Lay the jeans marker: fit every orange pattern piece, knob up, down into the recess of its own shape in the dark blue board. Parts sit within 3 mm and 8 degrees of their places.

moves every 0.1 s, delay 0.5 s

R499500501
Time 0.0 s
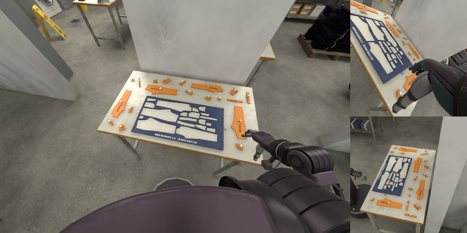C558 R576624294500600500485500599081t513490603i518589604m503590605r489590602l476588586e586599207

hold
Ri501500500r500491501l500498501
Rm501500500r500464495l502480506
Ri502500500m502500500r502446473l505455497
Rr502457456l506449473
Rl503468461
Rl502489471
Rl501499488
Rr500500496l501500495
R497500502r500501497l500501497
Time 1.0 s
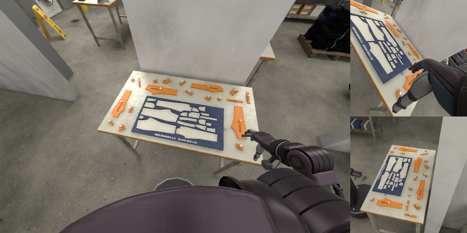C558 R576624294500600500485500599081t513490603i519589604m504590605r489553596l478566591e586599207

R493499507501498501500l500501497
R485498515502496503500r500500499
R475496524504494505500
R466494530505491506500
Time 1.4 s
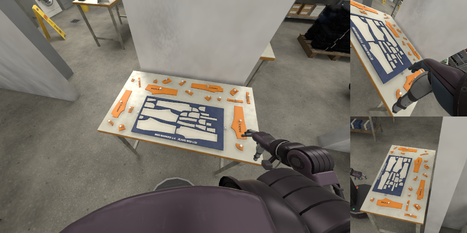C558 R576624294500600500485500599081t513489603i520589604m505590605r491533559l482532554e586599207

R458491535505489506500e514509541
R453487537506487506500e516505549
R450484536506485506500e516501554
R450482532505485504500e516496558
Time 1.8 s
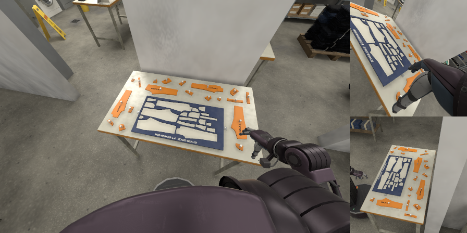C558 R574624297498600502482498598081t513489603i520589604m505590605r491534556l482533550e587600211

R453482527504486501500e516489558
R459483522504486499500e515481555
R468486517503488497500e515474550
R478489513502491494500e515469544
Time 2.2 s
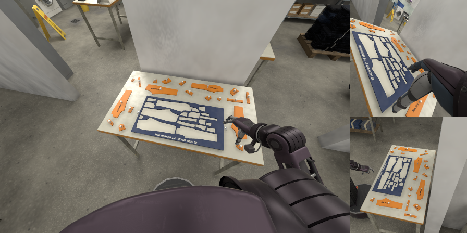C558 R555619312488599509466487593081t513489603i520589604m505590605r491534556l482533550e594604233

R487491511501494493500e514465537
R495493509500497492500e514464528
R502496507500499493500e511465520
R507497506500501493500e511468513
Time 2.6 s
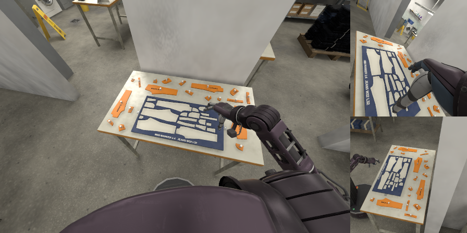C558 R538613321485598511449483585081t513489603i520589604m505590605r491534556l482533550e598600252

R509498505500502494500e509472508
R509498504500502495500e507478505
R506498502500502497500e505485502
R503499501
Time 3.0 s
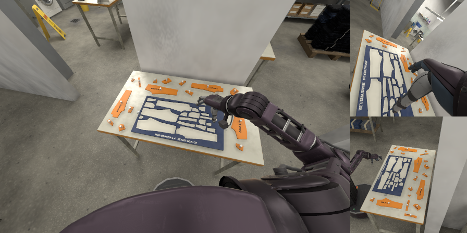C558 R533609326494599512440487579081t513489603i520589604m505590605r491534556l482533550e604586268

hold
hold
hold
hold
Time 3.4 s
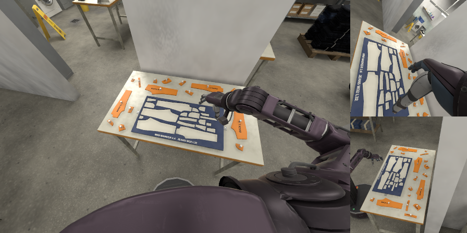C558 R537609329503599512441493580081t513489603i520589604m505590605r491534556l482533550e607575272

hold
R498499499
R497499499
hold
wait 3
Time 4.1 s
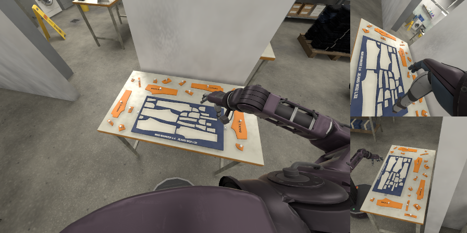C558 R538608329504599511442493581081t513489603i520589604m505590605r491534556l482533550e608573272

R501500500500501499500
R505500501500502498500e503490500
R510499502500503496500e506482500
R516498503500505495500e508475498
R523498504499508495500e509471495
R531498503499511494500e510470490
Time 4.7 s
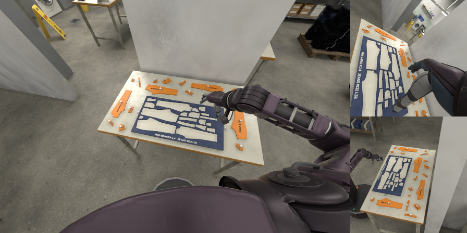C558 R537608329504599511442493581081t513489603i520589604m505590605r491534556l482533550e607574273

R540497502499514494500e510469485
R547496499500517495500e512468477
R553496495500521497500e510468469
R556497489500523499500
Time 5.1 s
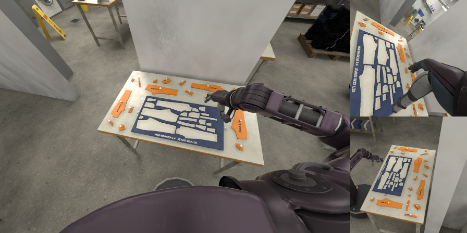C558 R543608330511599511446496584081t513489603i520589604m505590605r491534556l482533550e609568273

R556499485501525501500e507474461
R551502481501525504500e505490458
R545504478501525506500
R537509476501523508500e501506460
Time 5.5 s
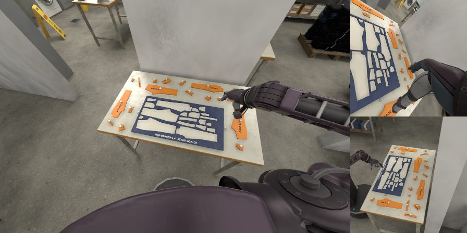C558 R561607330519598507466500594081t513489603i520589604m505590605r491534556l482533550e613555267

R528512476501521508500
R518512480502518509500
R512512483501514507500
R506509489500509506500
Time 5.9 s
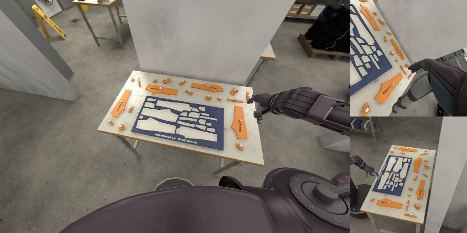C558 R584607324517599501501499600081t513489603i520589604m505590605r491534556l482533550e616545251

R503506494500505503500
R500502498500502501500
hold
hold
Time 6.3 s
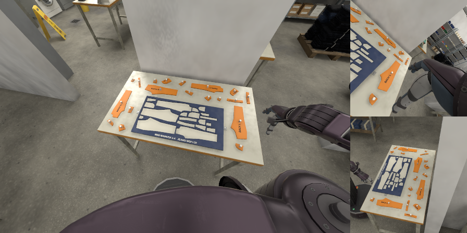C558 R595612315504600500530499595081t513489603i520589604m505590605r491534556l482533550e616546237

hold
R499503501
R499508501e500508500
R499514500e500515499
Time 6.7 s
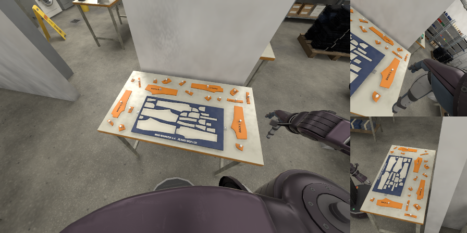C558 R597614312500600500536500593081t513489603i520589604m505590605r491534556l482533550e616546233

R499519500e500518500
R499523501e500518502
R498524500e500521501
R498523501e500523499
R499522500e500523499
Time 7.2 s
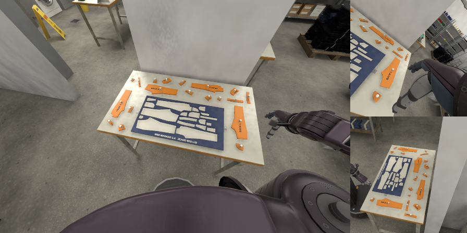C558 R597614312500600500536500593081t513489603i520589604m505590605r491534556l482533550e616546233

R499520500e500521499
R499519500e500519499
R499520501e500520500
R499523501e500523500
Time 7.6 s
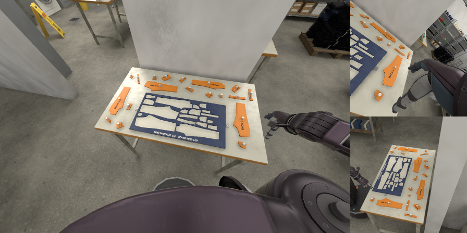C558 R597616312500600500536500593081t513489603i520589604m505590605r491534556l482533550e616545234

R499523501e500524499
R498524500e500524500
R498523500e500523499
R499523500e500523499
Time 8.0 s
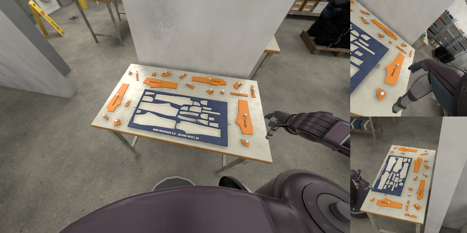C558 R597616312500600500536500593081t513489603i520589604m505590605r491534556l482533550e616545234

R499523500e500523499
R499524500e500524500
R499521500e500522499
R499519501e500520499
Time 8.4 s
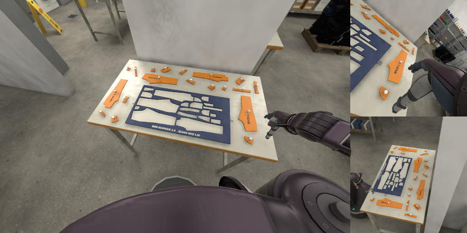C558 R597616312500600500536500593081t513489603i520589604m505590605r491534556l482533550e616545234

R499518500e500520498
R499514500e499520498
R499508500e499513499
hold
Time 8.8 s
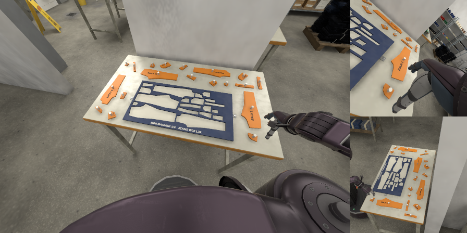C558 R597616312500600500536500593081t513489603i520589604m505590605r491534556l482533550e616545234

hold
R499507501500504500500t500502501i500498501m500498500
R499515501500507500500t500512501i500485501m500488500
R499523501500509500500t500511501i500486501
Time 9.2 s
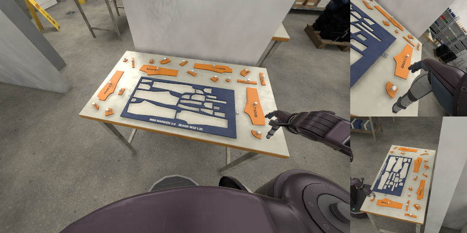C558 R597614312500600500536500593081t513489603i520589604m505590605r491534556l482533550e616545233

R499526501500508500500t500513500i500489500m500488500
R499521501501505500500t500511500i500491500m500488500
R499513500t500513500i500489500m500488500
Rt500514500i500490500m500488500
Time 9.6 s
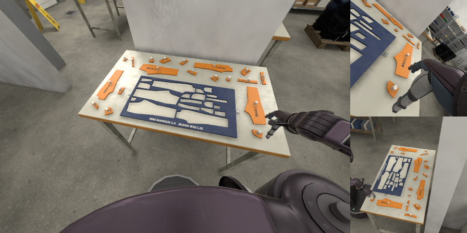C558 R597616313500600500540500592081t513491604i520588605m505588605r491534556l482533550e616546234

Rt500512500i500489500m500488500
R499500500t500509500i500494500m500495500
Rt500503500i500495500m500495500
Rt500499500m500498500
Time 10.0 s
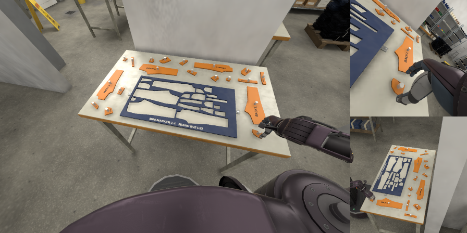C558 R597625313500600501548500588052t513507605i520571606m505572605r491534556l482533550e617549240

Rt500503499i500496499m500496499r500500498l500500499
Rt500500499i500499500m500499500r500500499l500500501
Rt500501500l500500501
R499501500t500503500i500495500m500496500r500500501l500500501
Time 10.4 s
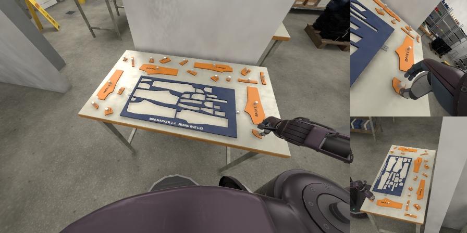C558 R597625313500600501548499588027t513520605i520559606m505560605r491534556l482533550e617549241

R499505501i500494500m500495500
R499509501t500504501i500494500m500495500
R499512501t500503500i500494500m500495500
R499512500t500504500i500494500m500495500
R499509500t500505500i500493500m500495500
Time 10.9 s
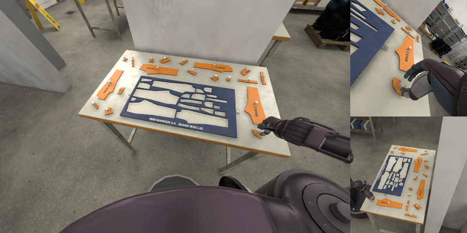C558 R597626313500600501548499588023t513521604i520557606m505557605r491534555l482533550e617549241

R499505500i500494499m500495500
R499502500t499500500
Rt500504499m500498499r500500499l501500499
Rt500505498i499498499r500500498l501500498
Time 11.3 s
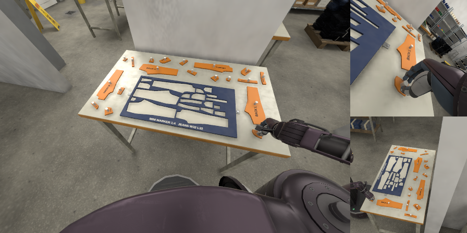C558 R597630313500600501548500588012t513525605i520549606m505551605r491534556l482533550e617549243

Rt501507498i499497499m500498498r500500497
Rm500497499l500500498
Rr500500498l500500498
hold
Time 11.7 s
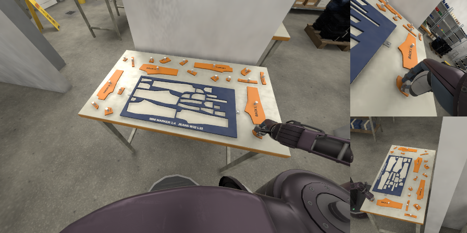C558 R597631313500600501548499588006t513527605i520543606m505547606r491534556l482533550e617550244

hold
Rt500504499i500498499m500498499r500501499
hold
Ri499499500
Ri499499500
hold
Rt500503500m500499500
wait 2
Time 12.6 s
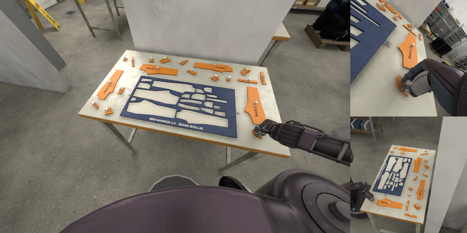C558 R597631313500600501548499588005t513528604i520543606m505547605r492534551l482533547e617550245

hold
R499494501
R499485503499498500500t500502500
R499473507500494500500
R498467511500491500500
R498471513500489500500
R497482514500488500500e500499498
R497491515500486500500e500501503
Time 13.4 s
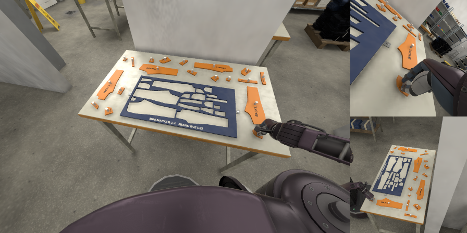C558 R597630313500600500548500588005t513527605i520543606m505548606r492534551l482533547e617550244

R496497515500486499500e501501506
R495499515500485499500
R493500515501484500500
R492500513501483500500
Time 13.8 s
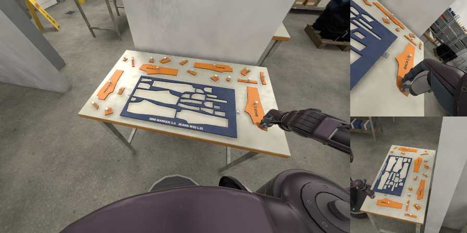C558 R596618318500600500533500594006t513527606i520543606m505548606r492534551l482533547e617547240

R491500512500483500500
R490500511500481500500
R488500510500479500500
R487500508500478500500
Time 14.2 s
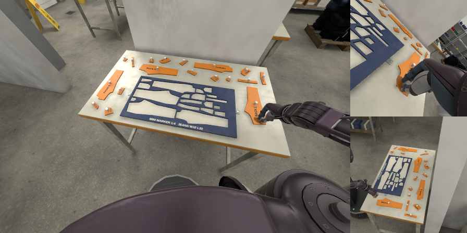C558 R595617324500600500515500599006t513527606i520543606m505548606r492534551l482533547e617548243

R486500505500477500500
R485499503500475500500
R484499502500473500500
R484500500500471500500
